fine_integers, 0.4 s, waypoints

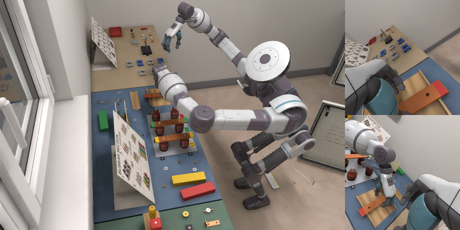R 599 -477 301, 0 0 -100, 91 42 0, 52, tips 21 22 153, 30 94 155, 6 94 154. L 709 -356 66, 0 0 -100, -1 100 0, 53, tips 21 -21 153, 30 -95 155, 6 -94 155. Base. Camera 988 1241 1262, -17 -73 -66, -98 21 2
59888,-47731,30122,-16979,-26421,-66,5196,2126,2192,15286,3018,9429,15452,588,9426,15441,70867,-35606,6577,-176,31382,12,5300,2130,-2114,15292,2963,-9461,15476,595,-9446,15450,0,0,0

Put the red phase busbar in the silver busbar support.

59889,-47728,30121,-16979,-26420,-63,5213,2121,2203,15287,3010,9482,15447,592,9431,15436,71226,-35552,2280,-34,31379,19,5390,2129,-2125,15293,2959,-9457,15478,601,-9417,15387,-3,-2,1
